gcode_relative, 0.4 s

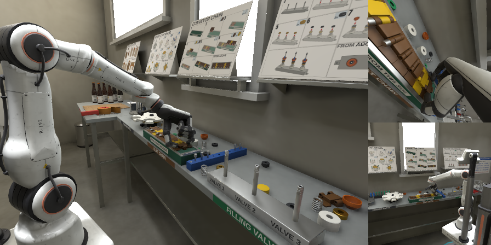R 556 -43 47, -14 -48 -87, 96 -27 0, 26, tips 23 34 155, 24 99 156, 9 64 90, -15 61 80, -31 59 73. Base. Camera -39 -573 364, 72 64 -25, 67 -75 1

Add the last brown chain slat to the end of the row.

G91 G1 X0.2 Y0.4 Z15.0 A0.0 B0.0 C0.0 S28.5
M100 (middle) 0.0 -0.7 9.2
M100 (ring) -0.1 -3.4 6.7
M100 (little) 0.3 -2.6 6.1
